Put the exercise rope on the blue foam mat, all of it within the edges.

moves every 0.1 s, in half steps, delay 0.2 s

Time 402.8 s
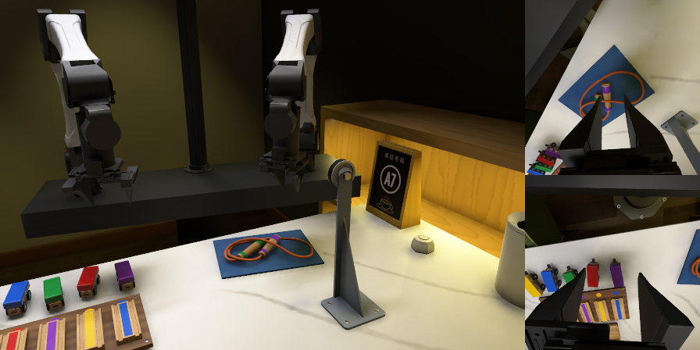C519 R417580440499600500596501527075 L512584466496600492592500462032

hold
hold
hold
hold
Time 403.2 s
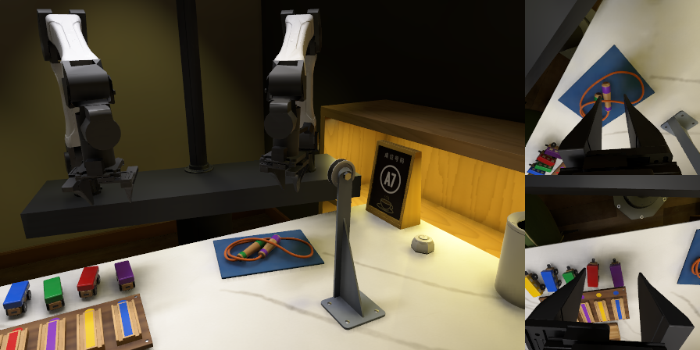C519 R417580440499600500596501527075 L512584466496600492592500462032

hold
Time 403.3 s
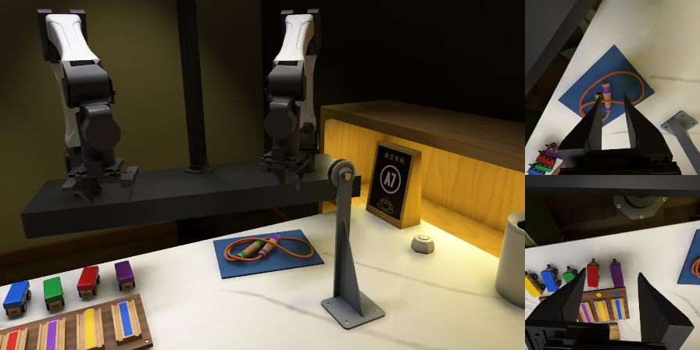C519 R417580440499600500596501527075 L512584466496600492592500462032

hold
hold
hold
hold
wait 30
done
